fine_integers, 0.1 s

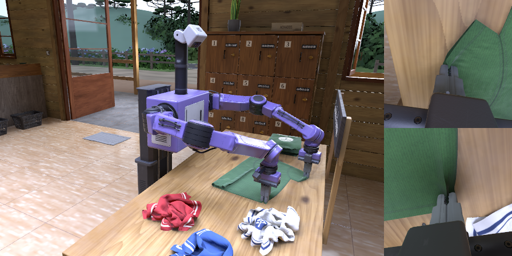R 527 -113 818, 0 0 -100, 99 -11 0, 5. L 654 216 820, 0 -1 -100, -99 10 0, 3. Base. Camera 715 -1132 1414, -45 85 -29, 88 47 2
52653,-11272,81787,-23336,-20990,61,470,65413,21560,81964,20989,-23293,48,266,0,0,0

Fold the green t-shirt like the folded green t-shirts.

52665,-11262,81814,-23330,-20990,67,0,65774,21514,81998,21000,-23303,49,540,-8,0,0
